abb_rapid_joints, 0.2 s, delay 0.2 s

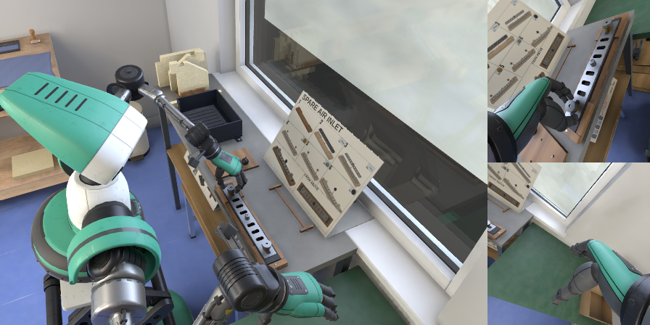R joints -54 82 118 103 95 -107 6, 329 -498 333, 0 0 -100, 100 0 0, 96, tips 15 -12 123, 21 106 124, 4 106 125, -13 107 122, -28 104 102. L joints 119 59 -112 131 68 -51 45, 437 94 52, 0 1 -100, -81 58 0, 32, tips 15 -23 124, 23 -70 125, 6 -70 125, -10 -41 66, -22 -40 59. Torso joints 219. Base. Camera 123 -771 981, 29 69 -67, 92 -39 0
T_ROB_R: MoveAbsJ [-53.7,81.8,117.6,102.7,95.5,-107.3,5.7], vmax, fine, tool0;
T_ROB_R: g_MoveTo 96.0;
T_ROB_R: Set_thumb [14.9,-12.0,123.1];
T_ROB_R: Set_index [21.1,105.6,124.2];
T_ROB_R: Set_middle [3.9,106.3,125.3];
T_ROB_R: Set_ring [-12.6,106.7,121.6];
T_ROB_R: Set_little [-28.2,104.3,102.2];
T_ROB_L: MoveAbsJ [118.8,59.3,-112.1,131.4,68.4,-51.1,45.2], vmax, fine, tool0;
T_ROB_L: g_MoveTo 31.8;
T_ROB_L: Set_thumb [15.1,-23.4,124.1];
T_ROB_L: Set_index [23.5,-70.3,125.4];
T_ROB_L: Set_middle [6.3,-70.1,125.2];
T_ROB_L: Set_ring [-10.0,-40.5,65.6];
T_ROB_L: Set_little [-21.8,-39.6,59.3];
Set_torso [218.6];
Set_base [0.0,0.0,0.0];

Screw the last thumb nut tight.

T_ROB_R: MoveAbsJ [-53.8,81.8,117.8,102.9,95.5,-107.4,5.9], vmax, fine, tool0;
T_ROB_L: MoveAbsJ [116.7,52.3,-109.1,134.6,55.9,-70.1,81.7], vmax, fine, tool0;
T_ROB_L: g_MoveTo 22.9;
T_ROB_L: Set_thumb [15.2,-30.0,124.2];
T_ROB_L: Set_index [23.7,-68.2,125.6];
T_ROB_L: Set_middle [6.3,-67.7,125.1];
T_ROB_L: Set_ring [-10.0,-40.5,65.7];
T_ROB_L: Set_little [-20.8,-38.6,59.3];
Set_base [0.0,0.1,0.0];
